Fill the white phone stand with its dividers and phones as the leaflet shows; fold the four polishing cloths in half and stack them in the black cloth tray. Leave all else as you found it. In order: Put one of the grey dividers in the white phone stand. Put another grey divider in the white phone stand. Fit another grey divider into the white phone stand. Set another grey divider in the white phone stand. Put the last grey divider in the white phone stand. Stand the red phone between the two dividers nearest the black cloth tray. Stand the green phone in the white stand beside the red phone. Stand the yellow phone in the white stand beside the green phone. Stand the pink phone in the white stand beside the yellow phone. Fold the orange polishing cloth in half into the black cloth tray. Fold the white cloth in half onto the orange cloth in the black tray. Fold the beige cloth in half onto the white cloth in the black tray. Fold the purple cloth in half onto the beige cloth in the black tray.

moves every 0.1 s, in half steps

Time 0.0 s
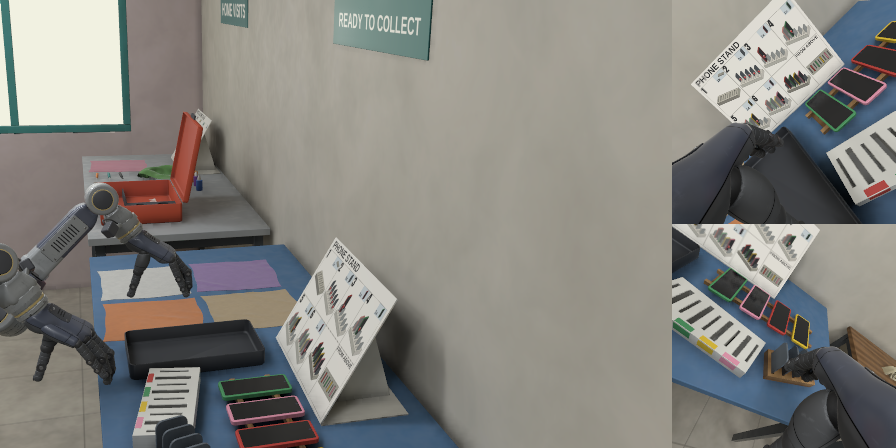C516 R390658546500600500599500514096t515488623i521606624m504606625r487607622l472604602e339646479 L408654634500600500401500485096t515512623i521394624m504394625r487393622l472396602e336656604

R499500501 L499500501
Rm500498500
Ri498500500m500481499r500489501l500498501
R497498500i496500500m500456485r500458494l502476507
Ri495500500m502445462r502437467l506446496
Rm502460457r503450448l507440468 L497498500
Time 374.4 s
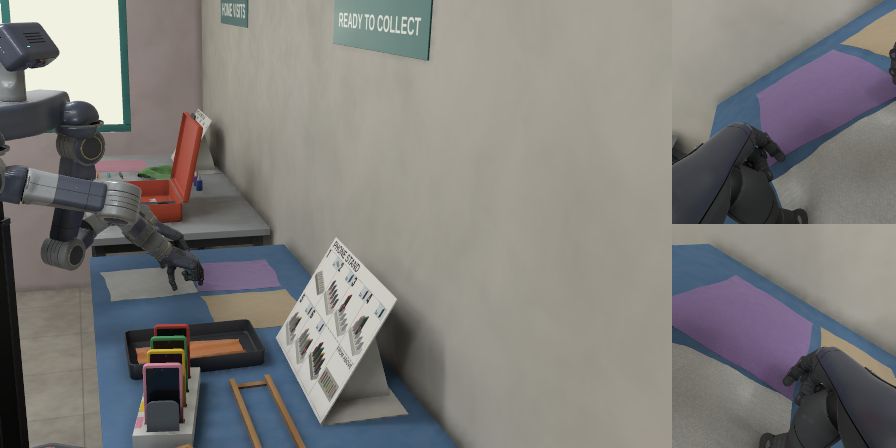C516 R400700765506598520595488529039t515509625i515584625m506544575r490540566l479539560e376616677 L381700811516598487405512470039t515490625i515416626m506457575r490460566l479461560e317671745

R499504499
L497502500
R499502499
R497502500 Lt500501500
R493502498 L497502497t500502499
R489502497 L496502498
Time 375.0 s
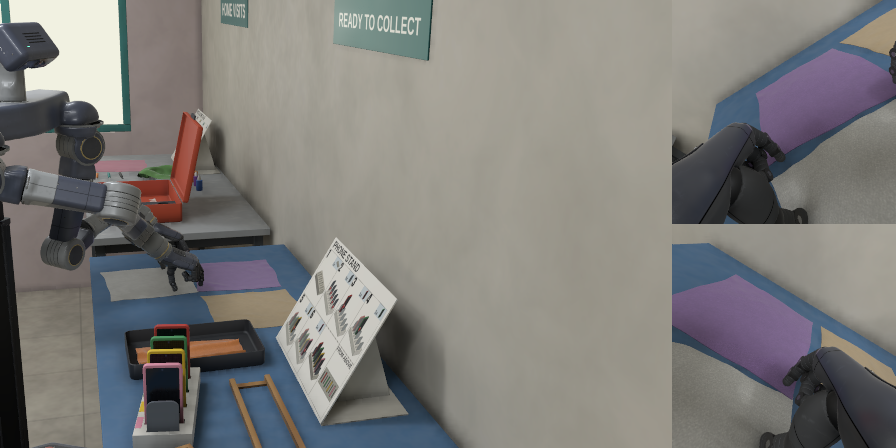C516 R399700765506598520595488529038t515511625i515584625m506544575r490540566l479539560e376617677 L381700811516598487405512470038t515489624i515416626m506457575r490460566l479461560e317671745

R487502495 L494502497
R486502497
R485502495t499497500 L494500497
R485502495 L493500498t501504501
R487502495t499496499 L493500498
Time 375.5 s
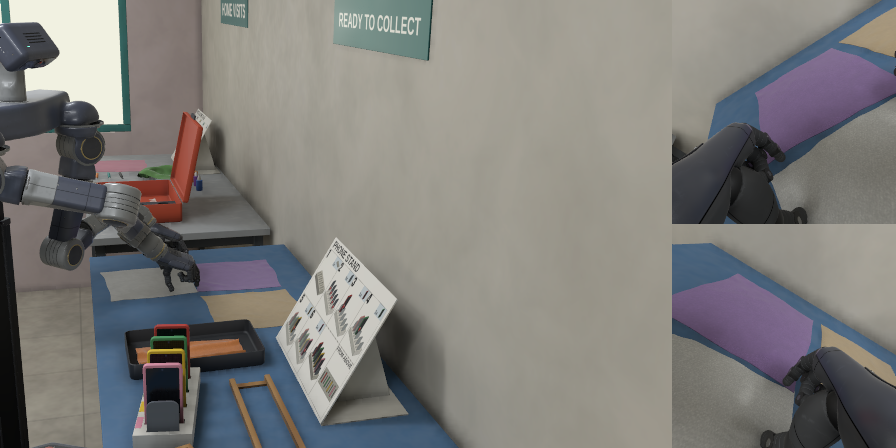C516 R397700764506598520595488529037t515512624i515584625m506544575r490540566l479539560e376617676 L380700811516598487405512470038t515489624i515416626m506457575r490460566l479461560e317671745

R489502497t499495499 Lt500504501
Lt500505500
Rt499495500
R496500498
Rt500495501
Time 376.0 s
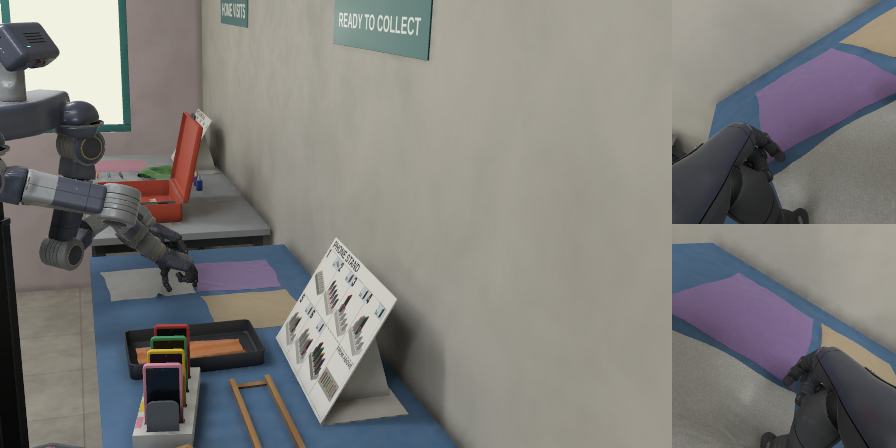C516 R395701764506598520595488529039t515510624i515584625m506544575r490540566l479539560e376618676 L380700811516598487405512470039t515490625i515416626m506457575r490460566l479461560e317671744

Lt500505500
hold
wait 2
R497498500 L496496498t499504500
R499494501t500501500i500496500 L496492498t499499500i500503500
R506492503497500506500t500503500e503482506 L500494500497500506500i500504500
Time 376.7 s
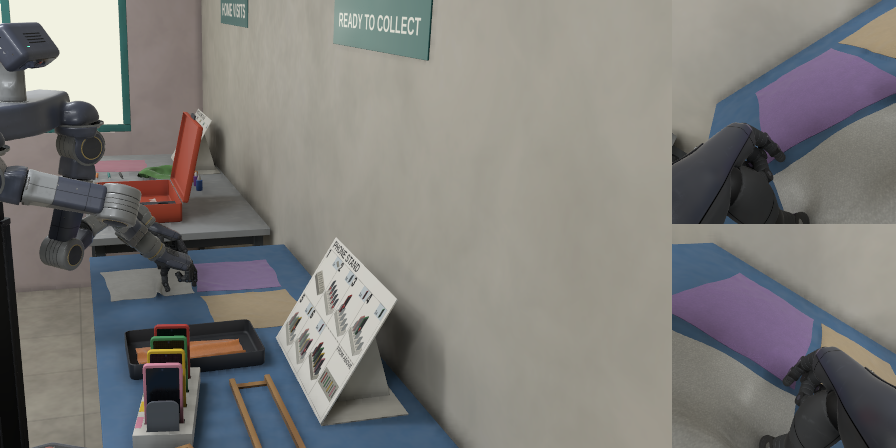C516 R395700764506598520595488529041t515507625i515583625m506544575r490540566l479539560e376617676 L380700811516598487405512470042t515493625i515416626m506457575r490460566l479461560e317671744

R514494506495500513500 L503496503495500513500t500496500
R514498506495500515500t500504500 L507500505495500515500t500496500
R508502503497500514500t500502500i500497500r500500499 L506504503495500515500t501500500
R503502500498500510500t501507499i501491499m500500498r500501498l500500498 L503504500498500510500t501495500i501507499m500500499r500500499l500500499
R500504500t500501500i500498500m500500499r500500499l501500500 L499504499t500498500i500500499r499500500l501500500
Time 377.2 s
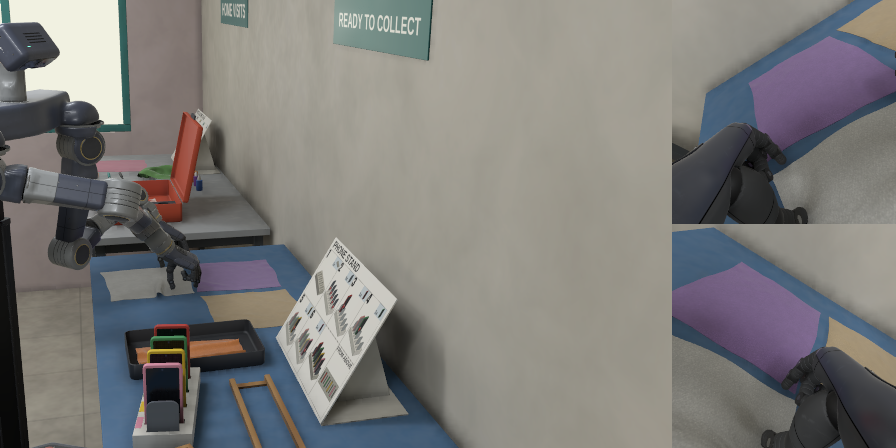C516 R398700765494598516595501530031t515514624i515577625m506544574r490540566l479539559e377615678 L381700811504598483405499470035t515488625i515421626m506457574r490460566l479461560e320672750

R497506500i500504500m500500501r500500501 L497506500t500494499i500504499l500500499
R497506500m500500501r500500501l500500501 L497506500t499500500i500496501r500500501l500500501
R499506499t500499500i500503500 L499504499t500501500i500498501m500500501
R499506499 L499504499i500497500
hold
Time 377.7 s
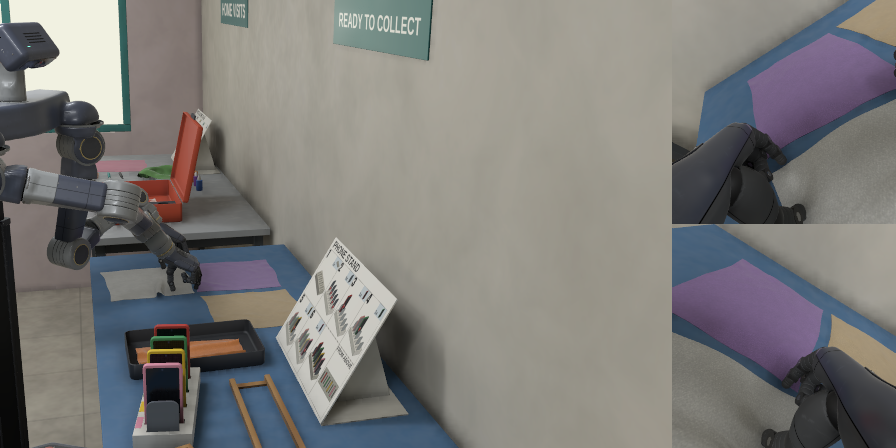C516 R397702765494598516595501530033t515513625i515580625m506544574r490540566l478539560e376616678 L381701811504599483405499470032t515485624i515421626m506457574r490460566l478461560e320672749

Ll500500499
Lt500502500
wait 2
R499502499 Lt500502500
Rt500502500i500499500 Lt500501500
Rt500506500i500495500m500500499r500500499l500500499 L499504499t500495500i500505500m500500499r500500499
Rt501511499i501490499m500500497r500500497l501500497 Lt500499500i500502500
Rt501514498i501487498 Lt500495500i500504500
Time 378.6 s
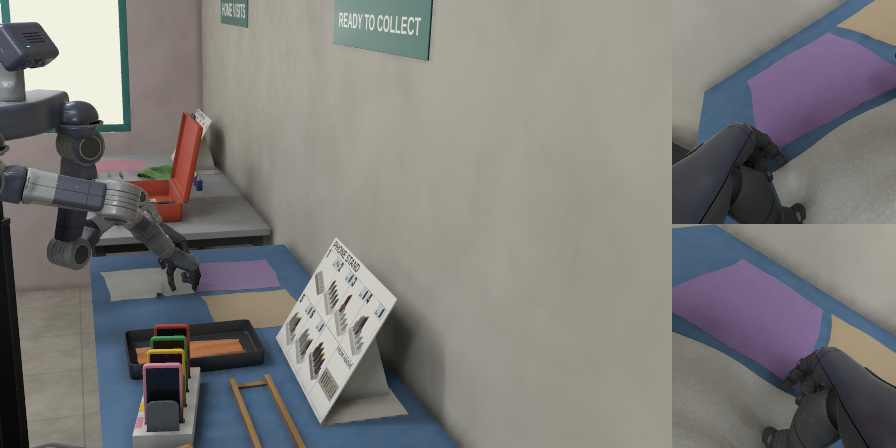C516 R397702765494598516595501530025t515518624i516573625m506544572r490540564l479539558e376616678 L381701811504599483405499470031t515485624i515422625m507457574r490460566l478461559e320672750

Ri501492499m500500497r500500497l501501497 Lt501500500i500499500
Rt499496500i499506501m500500502r500500502l500500502 Li500500501m500500501
Rt499491501m500500502r500500502l500500502 Lt500495500i500505500m499500500
Rt499490501i499508501 Lt501488499i501511499m500500497r500499498l501500498
Rt499493501i499506501m500500502r500500501l500500501 Lt501483498i502516497r500500497
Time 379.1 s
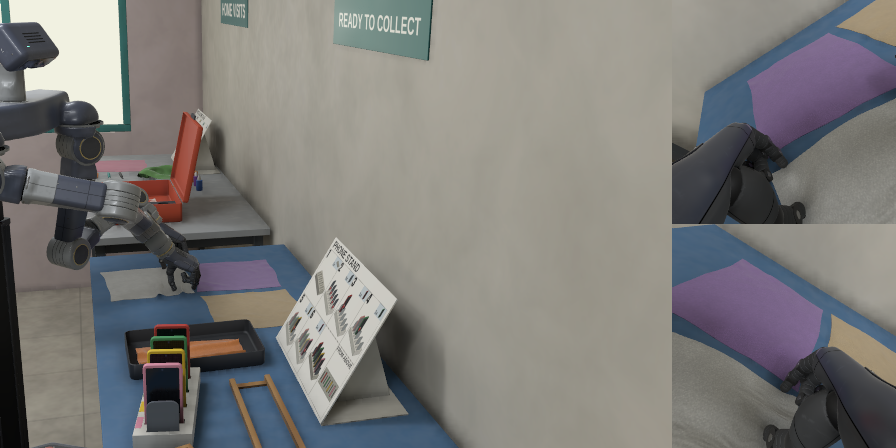C516 R397702765494598516595501530027t515517624i515574625m506544573r490540565l479539559e376616678 L380701811504599484405499470025t515483624i516429625m506457572r490460564l479461558e320672749

Rt500500501i500501501m500500501 Lt500499500i500501500m500500501r500500501l500500501
Rt500508500i500495500 Lt500493499i499502500m500500502r500500501l500500501
Rt501513498i501490498m500500497r500500497l500500498 Lt500490498i500505499m500499498r500499498l500499498
Rt501514498i501489498l501500497 L500502500t500493499i500506499m500500497r500500497
Rt500509499i500494499m500500497r500500497 L500502500t500495500i500502500m500500497r500500497
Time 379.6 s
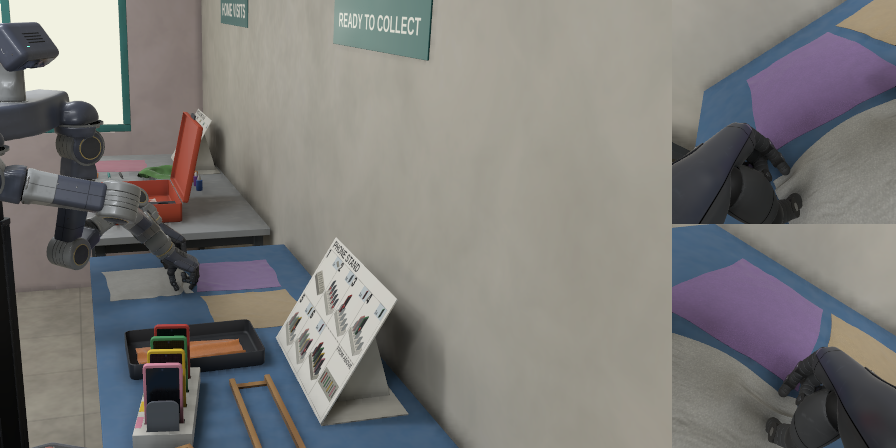C516 R397702765494598516595501530013t516526623i516565624m506543571r490540563l479539557e376616678 L380702811504599483405499470013t516475623i516437624m506457570r490460562l479460556e320672749

Rt500503500i500500501m500500497r500500497l501501497 Lm500500497r500500497l500500498
Rt500501500m500500497r500500497 Li500498501
Rr500500498l500500499 Lt500499500m500500499r500499499
Rt499498500i499503500m500500502r500500502l500500502 Lt499501500i499496500m500500502r500500502l500500502
Rt499495501i499506501m500500505l500500503 Lt499503500i499494500m500501504l501502503
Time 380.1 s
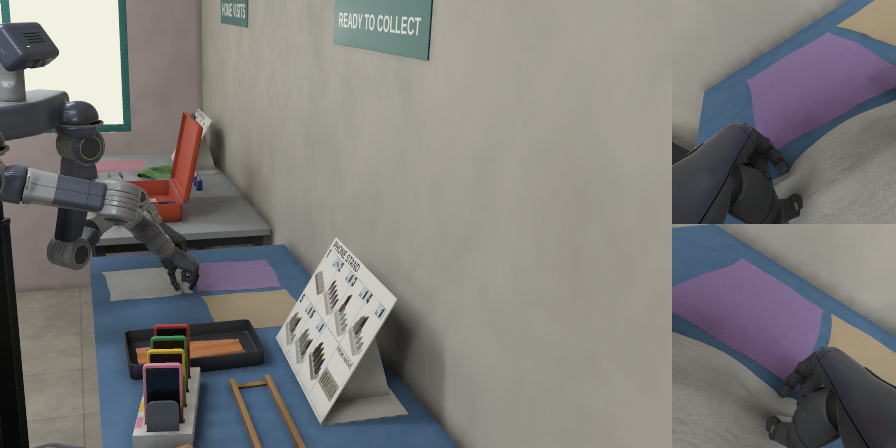C516 R397702765494598516595501530013t516526624i516566625m506543570r491540561l479540556e376616678 L381702811504599483405499470016t516475624i515433625m506457569r490459561l478460556e320672749

Ri499507501m500500505r499501504l500500503 Li499494501m500501504l501502503
Rt499494501i499506501m500500502r499501503 Lt500504501m500501503r500500502l501501502
Ri499505500m500500502r500500502l500500502 Lt499504501m500500502
Rt500495500i500505500r500500502 Li500497500r500500502
Rt500495500i500504500 Lt499504501i500496500m500499501r500500502l500499501
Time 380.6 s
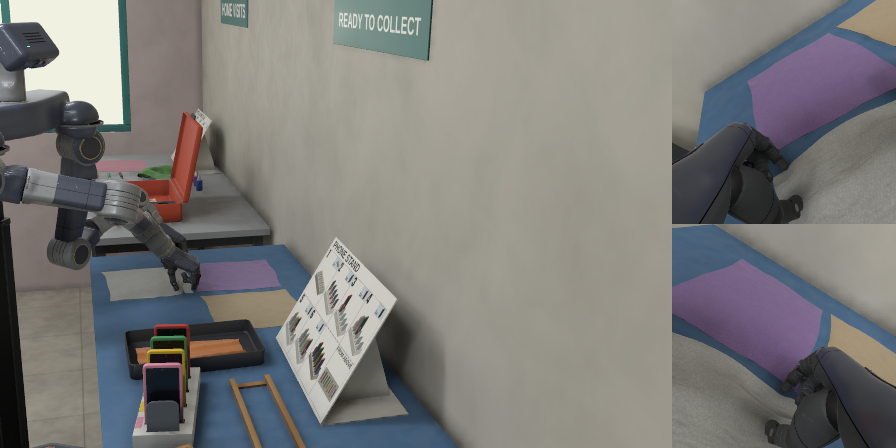C516 R398702765494598516595501530020t515522624i515573625m506543574r490541566l479540559e376616678 L381701811504599483405499470019t515477624i515429625m507457573r491460564l479462558e320672749

Rt500503500i500497500 Lt499502501i500499500m500499501
Rt501511499i501490499m500500498r500500498l500500499 Lt499500500
Rt501520496i502482496m500500497r500500497l500500497 Lt500495499i501506499m500500499
Rt502522494i503480494m500500497l501500497 Lt500490498i501511498m500500497r500500497l500500497
Rt501514496i501489497m500500497r500500497 Lt501485496i502515496
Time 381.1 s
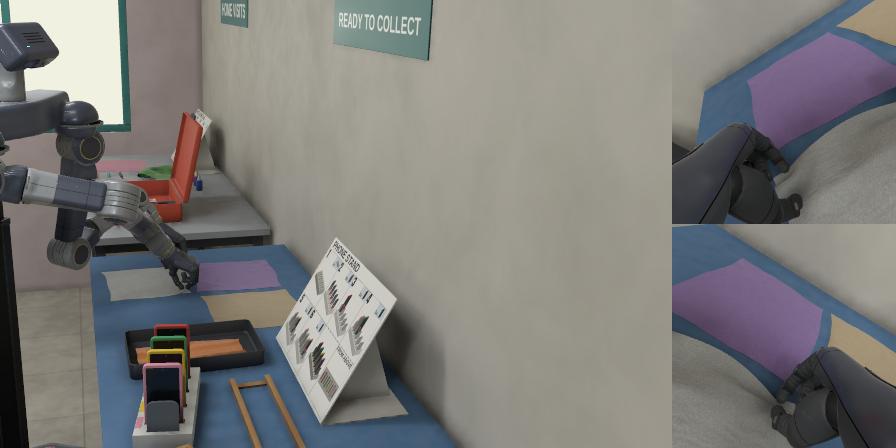C516 R397702765494598516595501530000t517541620i518554621m506543571r490541563l479540557e376616678 L380702811504599483405499470013t516474624i516436624m507457572r491460564l479461558e320672749

Rt499498501i499503502m500500497r500500497l501501498 Lt501481495i502516496m500500497
Rt499490504i498510504m500500497l501500498 Lt501487497i501509498m500500497r499500497l501499498
Rt499491503m500500497r500500497l500500498 Lt500498500i500501501m500500497l501499498
Ri499504501m500501499r500501499l500500499 Lt499502501i499497501m500500497r500500497l501499498
Rt499486502i499506501m500500503r500500503l500499503 Lt499503502i499496502m500500497r500499497l500500498
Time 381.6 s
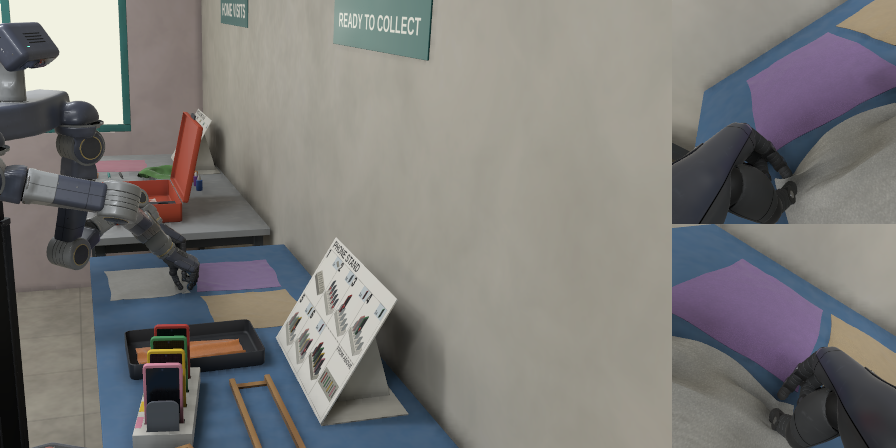C516 R398702765494598516595501530004t516535623i516563625m507544567r490541560l479540554e376616678 L381702811504599483405499470000t516462622i517443623m507457567r490460560l479460554e320672749

Rt499486502 Lt500504502i499496502
Rt499486502i499505501 Lt500504502m500499499r500499499l500500499
Rt499490501i499504501m500500502r500500502l500500502 Lm500499501r500499501l500500501
Ri499504500m500500502r500500502l500500502 Li499497501m500500503r500500503l500500502
Ri500503500m500500502r500500502 Lm500500504l500500503
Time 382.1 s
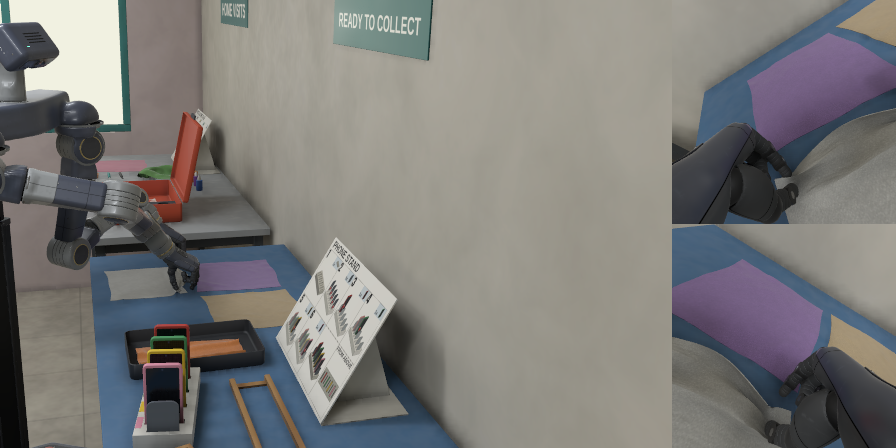C516 R398702765494598516595501530019t515522625i515569625m507543572r490540565l479539559e376616678 L381702811504599483405499470000t516463623i516442624m507456568r490459560l478460555e320672749

Rt499496500i500503500m500500502r500500502 Lt499503501r500501503
Rt499497500m500500502 Lm499500503l501501502
Rt500506499i501495499r499500500 Lr500500502
Rt500513498i501489498m500501498r500500497l500501498 Lm500500502l500501501
Rt501520496i502483496m500500497l501500497 Lr500500502l500500501
Rt502519495i502485495m500500497r500500497l501501497 Lm500500501
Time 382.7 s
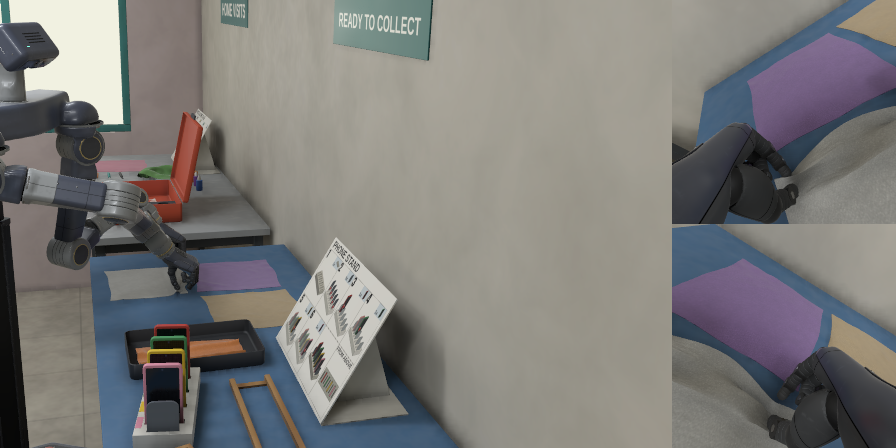C516 R397702765494598516595501530004t515532623i516559623m507544572r490540564l479540557e376616678 L381702811504599483405499470000t516464623i516441624m506456572r490459564l479461557e320672749

Rt500493502i499509502m499500502r500500502l500500502
Rt499485504i498515504r500500502l500500502 Lm500500501
Rt499486503m500500502r500500502 Ll500500501
Rt499491501m500500501r500500501l500500501
Rt499493501r500500501 Li499497501
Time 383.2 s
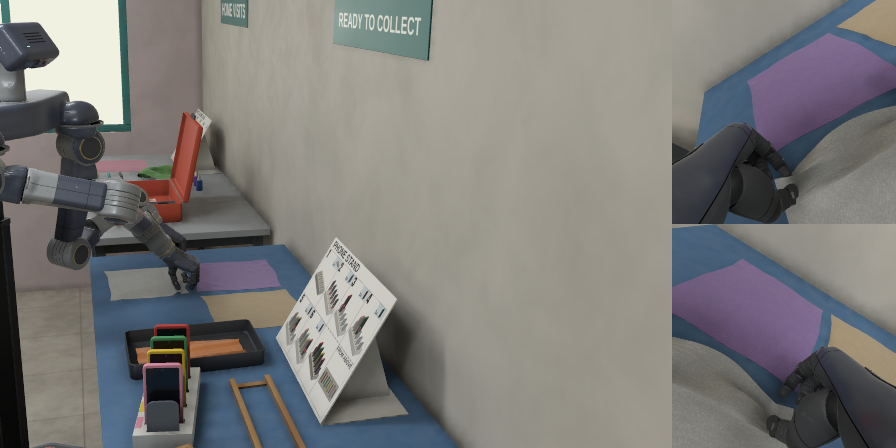C516 R398702765494598516595501530013t515527624i515567625m506543574r490540565l479539559e376616678 L381702811504599483405499470000t516464623i516441624m507456573r490460565l478461559e320672749

Ri499503501
Rt499495501
Rt499503500i499497500 Lt499500500i500501500
Rt500506500i500494500 Lt501489497i502510497m500500499r500500499l501500499
Lt502478491i504521491m500500497r500500497l501500497
Rt500507500i501492500 Lt504471486i506528485
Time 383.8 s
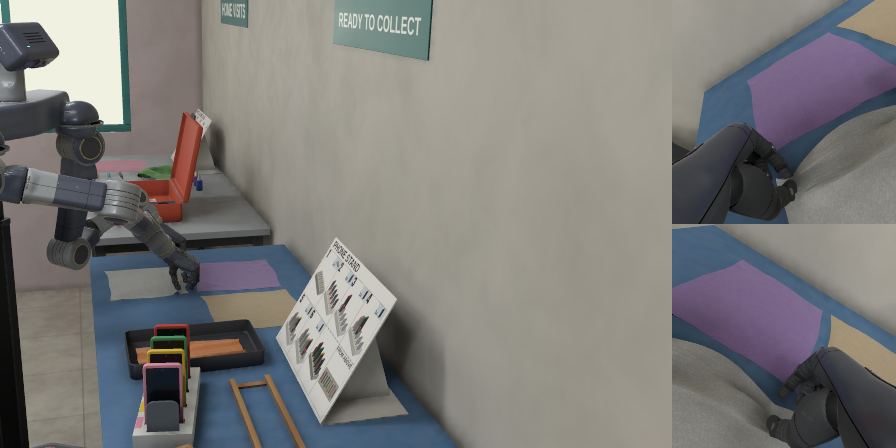C516 R398701765494598516595501530011t515528625i515565626m506543574r490540566l478539559e376616678 L381702811504599483405499470000t516459622i518445624m507456572r490460564l479461558e320672749

Rt500506499i501492499 Lt503473486m500500497r500500497l501500498
Rt500506499i501491499 Li504526486m500500497r500500497l500500498
Rt500506499i501492499 Lm500500497l500500498
Rt500505500i501495500 Lt504473486m500500497r500500497l500500498
Rt500505500i501495500 Lt504472486i505527486m500500497l500499498
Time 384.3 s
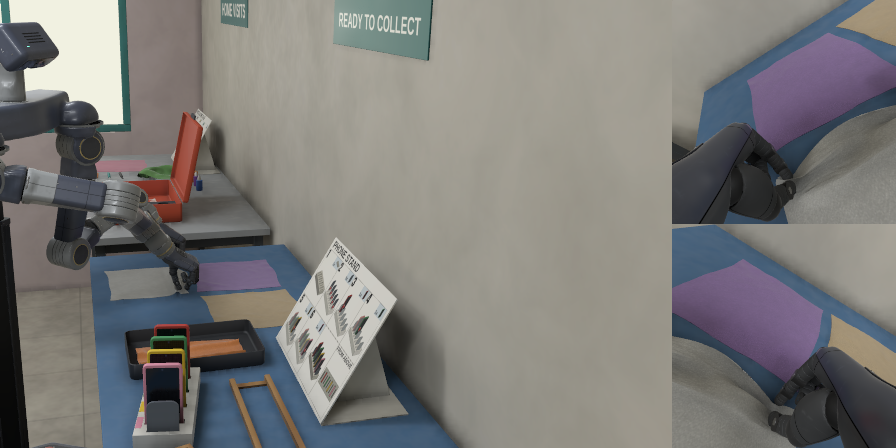C516 R397701765494598516595501530001t515532625i516555626m506543574r490540566l478539559e376616678 L381702811504599483405499470000t515459622i517446623m507456567r491460559l479461554e320672749

Rt500500499i501495499 Lt505471485i506527485m500500497r499499498l500499498
Rt500500499i501493498 Lm500500497
Rt500509498i501493498 Lt505470485m500499498r500499499l500499499
Rt502523493i503483492m500500498r500500498l501500498 Lr500499499l500499499
Rt503534486i505473485m500500497r500500497 Li506527485
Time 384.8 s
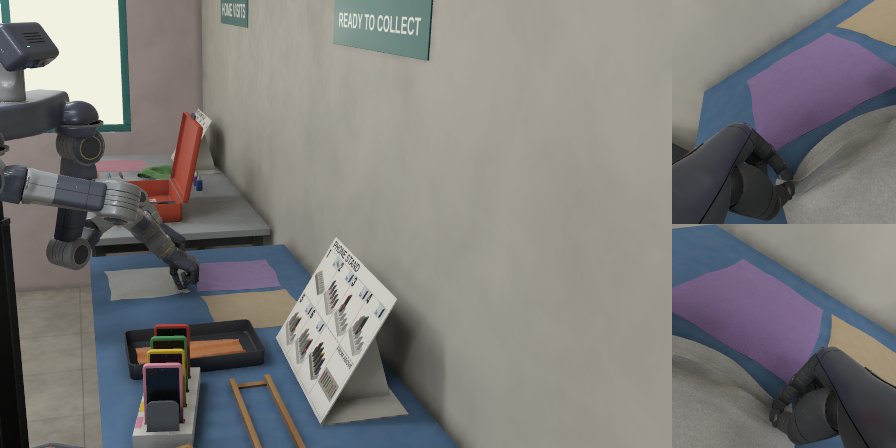C516 R397702765493598516595501530000t515536624i518547624m506543574r490540566l479539559e376616678 L381702811504599483405499470000t513459623i517447623m507455563r490459557l478459552e320672749

Rt504534483i506472482m500500497r500500497l501500497 Lr500499499l500499499
Rm500500497r500500497 Lt507470485r500499499
Rm500500497r500500497l500500498
Rm500500497r500500497l500500498 Li506527484
Rm500500497r500500497l500501498 Lt508471485
Ri506472483m500500497l500501498
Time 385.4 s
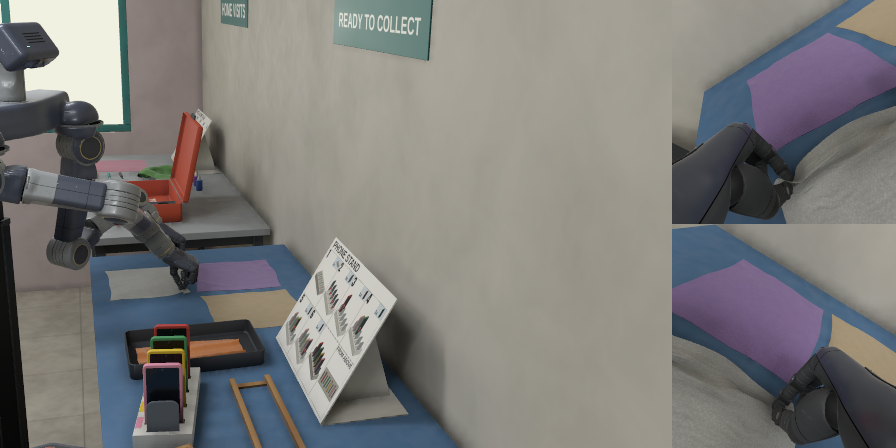C516 R397702765493598517595501530000t514538623i518546624m506544568r490540560l479540554e376616678 L381702811504599483405499470000t511458622i517448624m507455563r490457556l478458551e320672749

Rm500500497r500501497l500501498
Ri506472482m500500497l500501498
Rt506534483i506470481m500501498l500501498
Rm500501498r499501499
Rt506535483
Ri506470480r500501499
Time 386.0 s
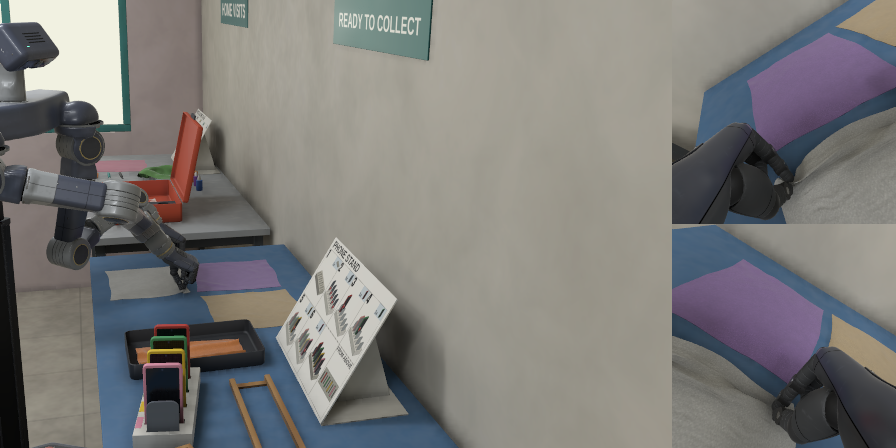C516 R397702765493598517595501530000t513539624i518546624m506545563r490542557l478542551e376616678 L381702811504599483405499470000t511459622i517449623m507455563r490457556l478458551e320672749

Rt507535483r500502499
hold
hold
Rt507536482
hold
hold
hold
Ri506470480
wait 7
R502498496 L497496500
R500490494 L497488500
R500490497 L500488500
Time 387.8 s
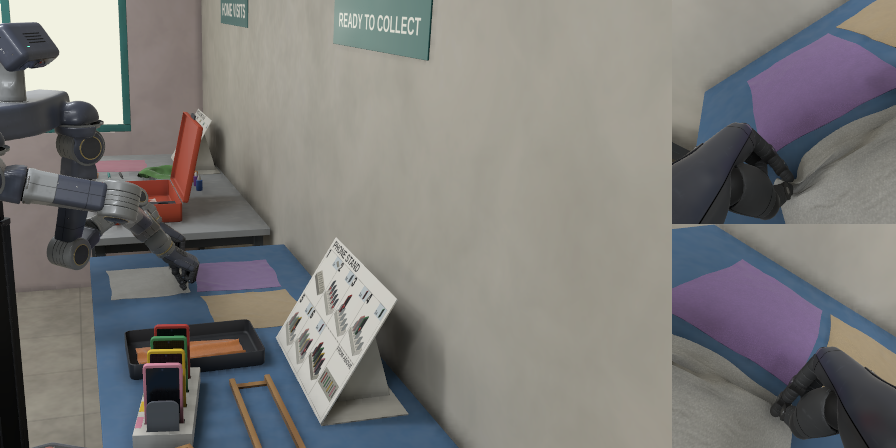C516 R397701765494598516596501530000t509552619i520534618m506545563r490543556l478542551e377616677 L380701811504599483405499470000t511459623i517449623m507455563r490457556l478458551e320672749

R497494500t510521489i504483488
Ri504485489 L499498499
hold
Rt508506498i501499499
Rt507500500i500505502m500501498r500501498l500501498
Rt506496502i499508504
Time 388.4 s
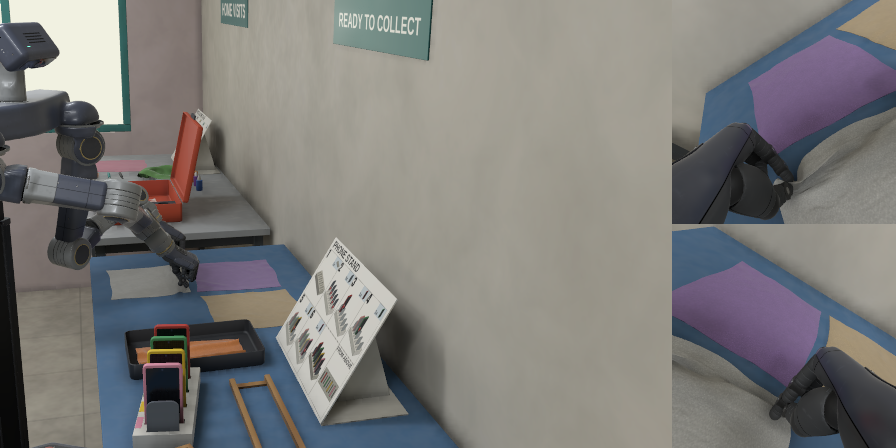C516 R397700765494598516595501530000t509552619i519536619m506545562r490543555l478542550e377615677 L381700811504599483405499470000t511459623i517449623m507455563r490457556l478458551e320672750

Ri500507503m500501497r500501498
Rt505491504i499512505m500500499
R499496499t506502500i501497498m500499503r500499502l501499502 L499496499
R499492499t508515493i504486491m500498505r500499503l501499503 L497492500
R496488498t510523487i506480485m500499503 L497488500
